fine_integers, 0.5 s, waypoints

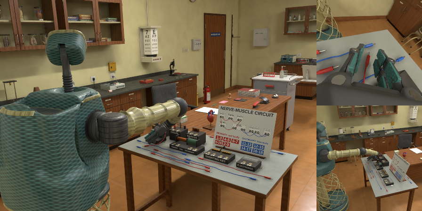R 844 35 56, -50 64 -59, 79 62 0, 36. Base. Camera -900 -942 817, 87 44 -24, 44 -90 -4
84385,3541,5627,-9796,-20213,-5012,3557,0,0,0

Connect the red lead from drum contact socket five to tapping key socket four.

84117,4153,4814,-9896,-20068,-4995,1821,1,0,1
